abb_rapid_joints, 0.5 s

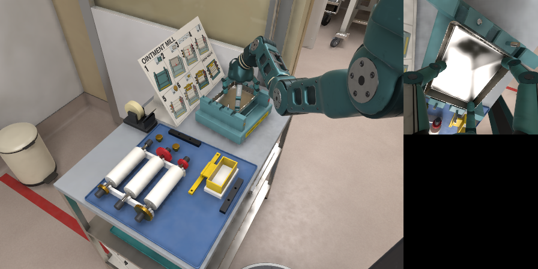R joints 16 42 53 28 -66 132, 641 -112 119, 0 -1 -100, -89 -45 0, 123, tips 0 -61 153, 63 37 153, -65 38 153. Torso joints 780. Base. Camera -115 382 825, 64 -28 -72, -41 -91 0
MoveAbsJ [15.8,41.5,53.4,28.0,-65.8,132.2], vmax, fine, tool0;
g_MoveTo 122.8;
Set_thumb [0.0,-60.8,152.8];
Set_index [63.3,36.5,152.9];
Set_middle [-65.0,37.6,152.7];
Set_torso [780.1];
Set_base [0.0,0.0,0.0];

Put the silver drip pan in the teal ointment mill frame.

MoveAbsJ [15.9,42.9,41.8,30.9,-56.7,126.4], vmax, fine, tool0;
g_MoveTo 138.5;
Set_thumb [0.0,-60.8,151.8];
Set_index [62.3,35.5,151.8];
Set_middle [-63.1,36.6,151.7];
Set_base [-0.1,0.0,0.0];
